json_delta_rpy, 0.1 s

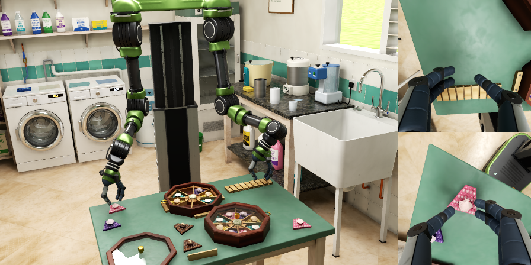R 384 -354 872, 0 0 -100, -66 75 0, 36, tips 0 -27 146, 12 26 147, -12 26 146. L 430 330 924, 0 -1 -100, 3 -100 1, 36, tips 0 27 146, 12 -26 147, -12 -26 146. Base. Camera 2063 -218 1747, -93 15 -33, 17 98 -4

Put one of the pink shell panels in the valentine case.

{"right": {"position": {"x": 0.4, "y": 0.7, "z": -6.5}, "grip": 0.23}}
